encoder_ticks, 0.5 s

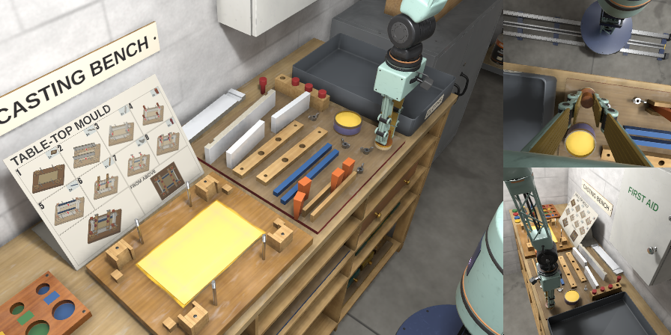R joints 13 27 140 -1 13 -13, 507 -112 60, 0 0 -100, 0 100 0, 28. Torso joints 131. Camera 85 977 996, 47 -54 -70, -76 -65 0
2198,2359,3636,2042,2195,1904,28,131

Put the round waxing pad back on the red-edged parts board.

2198,2362,3640,2040,2181,1907,42,131
